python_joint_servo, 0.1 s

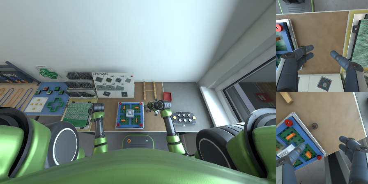R joints -9 -19 117 33 -75 125, 369 -116 989, -1 0 -100, -46 -89 0, 90, tips 0 -54 145, 12 53 147, -12 53 147. L joints 14 -20 116 -37 -80 -111, 333 352 978, 0 0 -100, 14 99 0, 44, tips 0 31 145, 12 -30 147, -12 -30 146. Torso joints 827. Base. Head 0 60. Camera 98 0 1815, 50 0 -87, 0 -100 0
right.servo_j([-0.157, -0.324, 2.037, 0.570, -1.302, 2.176])
right.gripper.move(0.090)
right.move_thumb(0.000, -0.054, 0.145)
right.move_index(0.012, 0.053, 0.147)
right.move_middle(-0.012, 0.053, 0.147)
left.servo_j([0.248, -0.356, 2.028, -0.645, -1.402, -1.941])
left.gripper.move(0.044)
left.move_thumb(0.000, 0.031, 0.145)
left.move_index(0.012, -0.030, 0.147)
left.move_middle(-0.012, -0.030, 0.146)
torso.move(0.827)
base.move(0.000, 0.000, 0.000)
head.move(0.000, 1.049)

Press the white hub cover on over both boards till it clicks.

right.servo_j([0.147, -0.371, 2.063, 0.597, -1.338, 2.083])
right.move_thumb(0.000, -0.055, 0.145)
left.servo_j([0.248, -0.355, 2.027, -0.647, -1.403, -1.940])
left.move_thumb(0.000, 0.030, 0.145)
left.move_index(0.012, -0.031, 0.147)
head.move(-0.001, 1.049)
